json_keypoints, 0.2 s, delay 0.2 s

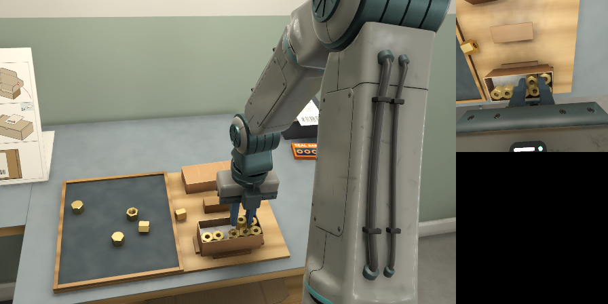R 472 -48 869, 0 0 -100, -4 -100 0, 21. Base. Camera -36 171 1509, 72 -25 -65, -25 -96 9
{"arm": {"points": [471.6, -48.0, 988.6, 472.5, -27.7, 868.6, 471.1, -68.9, 868.7]}, "base": [0.0, 0.0, 0.000]}

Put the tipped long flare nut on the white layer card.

{"arm": {"points": [471.6, -50.0, 987.3, 472.4, -33.6, 867.3, 471.4, -66.8, 867.3]}, "base": [0.1, 0.0, 0.000]}
